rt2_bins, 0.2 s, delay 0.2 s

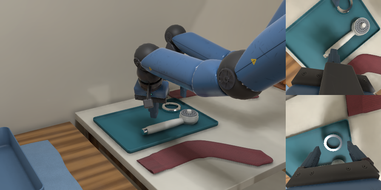R 462 -460 60, 0 0 -100, -79 -62 0, 85. L 493 -262 79, -4 -39 -92, -100 9 0, 0. Base. Camera 330 703 547, 19 -90 -39, -98 -21 2

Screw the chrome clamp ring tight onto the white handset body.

0 128 128 116 128 128 128 26 128 128 128 128 128 128 254 128 128 128
